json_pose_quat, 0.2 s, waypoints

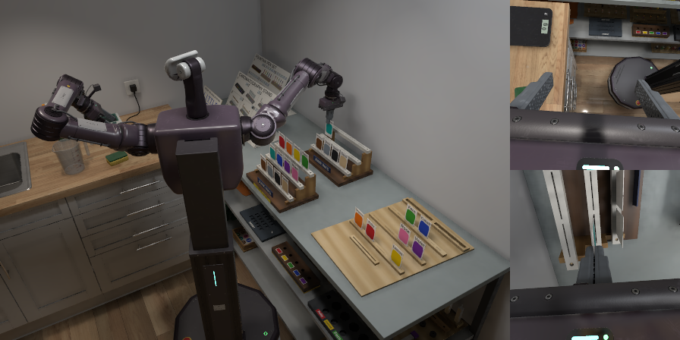R 511 -583 192, -2 6 -100, -39 92 6, 0. L 334 380 360, 22 -60 -77, -94 -35 0, 110. Base. Camera -1267 -130 1162, 82 -4 -57, -8 -100 -5
{"right": {"position": [0.511, -0.583, 0.192], "rotation": [0.004, 0.200, -0.979, -0.031], "gripper": 0.000}, "left": {"position": [0.334, 0.380, 0.360], "rotation": [0.193, 0.772, -0.538, 0.277], "gripper": 0.110}, "base": [0.000, 0.000, 0.000]}

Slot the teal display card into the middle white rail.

{"right": {"position": [0.511, -0.583, 0.189], "rotation": [0.003, 0.199, -0.979, -0.030]}, "left": {"position": [0.334, 0.379, 0.360]}}
